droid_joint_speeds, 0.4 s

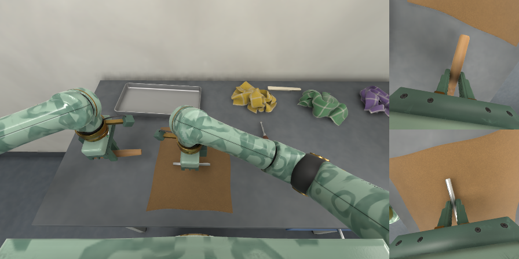R joints 45 8 -68 100 93 -135 37, 355 11 894, 0 0 -100, 100 -3 0, 11. L joints 53 56 -66 121 100 -110 10, 370 249 930, 0 0 -100, -100 -8 0, 21. Torso joints 392. Base. Head 0 55. Camera 120 1 1418, 57 0 -82, 0 -100 0

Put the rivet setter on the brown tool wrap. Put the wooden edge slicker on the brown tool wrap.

[-0.10, -0.03, 0.04, -0.08, -0.18, 0.08, -0.16, 0.93, 0.00, -0.04, -0.02, 0.02, -0.01, -0.03, -0.13, 0.86, 0.001, 0.000, 0.000, 0.000, 0.00, 0.00]
